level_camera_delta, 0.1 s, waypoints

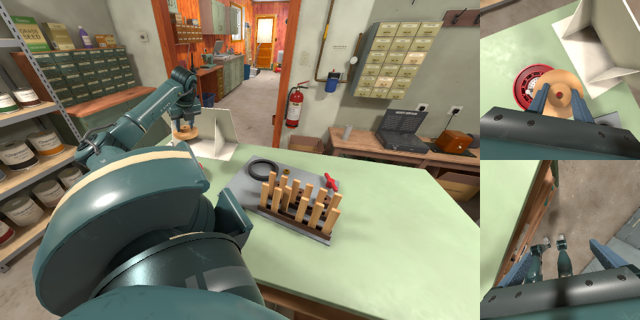R 390 308 -80, 0 100 0, 46 0 -89, 110. L -223 297 647, -25 90 35, 82 0 57, 41. Base. Head 63 35. Camera 1387, 0 58 81, 100 0 0

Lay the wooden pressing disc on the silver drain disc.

R500501499 L480500480500500500487 B500500500 E497500
